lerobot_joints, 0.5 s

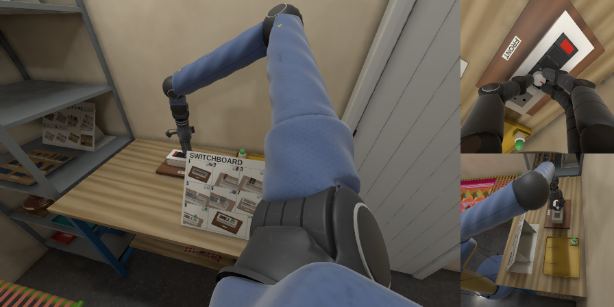R joints -41 124 21 103 -60 15 161, 697 -600 98, 4 -5 -100, 82 -57 6, 13, tips 0 -17 175, 15 18 176, -15 18 177. Torso joints 637. Head -58 36. Camera 99 -80 649, 43 -68 -59, -84 -54 0
{"j1.pos": -41.4, "j2.pos": 123.7, "j3.pos": 21.4, "j4.pos": 103.0, "j5.pos": -60.1, "j6.pos": 14.8, "j7.pos": 160.8, "grip.pos": 8, "thumb_x.pos": 0.0, "thumb_y.pos": -17.3, "thumb_z.pos": 174.6, "index_x.pos": 15.2, "index_y.pos": 17.9, "index_z.pos": 176.4, "middle_x.pos": -15.2, "middle_y.pos": 17.8, "middle_z.pos": 176.7, "t1.pos": 637.3, "pan.pos": -57.5, "tilt.pos": 35.8}

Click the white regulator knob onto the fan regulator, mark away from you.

{"j1.pos": -40.5, "j2.pos": 123.7, "j3.pos": 21.2, "j4.pos": 103.5, "j5.pos": -60.7, "j6.pos": 14.7, "j7.pos": 161.0, "grip.pos": 0, "thumb_x.pos": 0.0, "thumb_y.pos": 0.4, "thumb_z.pos": 167.2, "index_x.pos": 15.2, "index_y.pos": 4.5, "index_z.pos": 171.7, "middle_x.pos": -15.2, "middle_y.pos": 5.4, "middle_z.pos": 172.2, "t1.pos": 637.1, "pan.pos": -57.4, "tilt.pos": 35.8}
